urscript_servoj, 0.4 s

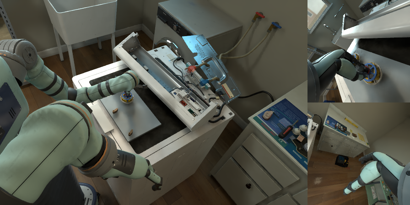R joints 119 67 -80 100 -117 100 -152, 468 -162 529, 0 0 -100, 100 0 0, 81, tips 13 -10 103, 18 89 104, 3 90 105. L joints 16 11 17 100 36 -159 148, 369 451 91, 0 -1 -100, 33 -94 1, 12, tips 13 -22 105, 13 -57 106, 6 -37 62. Torso joints 434. Base. Camera 479 -320 969, 3 63 -77, 99 9 11
servoj([2.0773, 1.1776, -1.3986, 1.7427, -2.0487, 1.7503, -2.6486]) # right
rq_move(0) # right
set_thumb([0.013, -0.010, 0.103]) # right
set_index([0.018, 0.089, 0.104]) # right
set_middle([0.003, 0.090, 0.105]) # right
servoj([0.2828, 0.1965, 0.2976, 1.7419, 0.6228, -2.7688, 2.5827]) # left
rq_move(216) # left
set_thumb([0.013, -0.022, 0.105]) # left
set_index([0.013, -0.057, 0.106]) # left
set_middle([0.006, -0.037, 0.062]) # left
set_torso([0.434])
set_base([0.000, 0.000, 0.0000])

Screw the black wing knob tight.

servoj([2.0776, 1.1763, -1.3989, 1.7400, -2.0483, 1.7507, -2.6500]) # right
servoj([0.2628, 0.1988, 0.2876, 1.7642, 0.5553, -2.6746, 2.4514]) # left
rq_move(255) # left
set_thumb([0.013, -0.031, 0.103]) # left
set_index([0.014, -0.050, 0.104]) # left
set_middle([0.005, -0.037, 0.061]) # left
set_base([0.000, 0.000, 0.0001])
